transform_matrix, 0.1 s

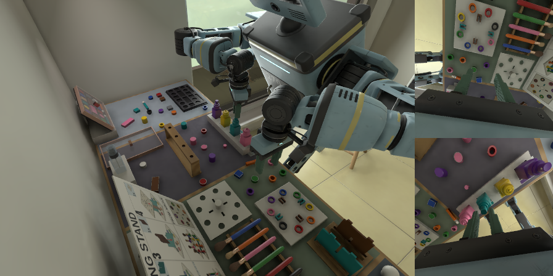R 331 9 139, 0 1 -100, -34 -94 -1, 22. L 410 303 172, 0 0 -100, 100 10 0, 48. Base. Camera 728 602 666, -30 -67 -68, -90 43 -3
right matrix: 0.941 -0.337 0.002 0.331 -0.337 -0.941 0.005 0.009 0.000 -0.006 -1.000 0.139; gripper: 0.022
left matrix: -0.095 0.995 -0.001 0.410 0.995 0.095 -0.001 0.303 -0.001 -0.001 -1.000 0.172; gripper: 0.048
base: 0.000 0.000 0.000

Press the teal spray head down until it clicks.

right matrix: 0.941 -0.337 0.001 0.331 -0.337 -0.941 0.004 0.009 0.000 -0.004 -1.000 0.141; gripper: 0.021
left matrix: -0.095 0.995 -0.002 0.410 0.995 0.095 -0.001 0.303 0.000 -0.002 -1.000 0.172
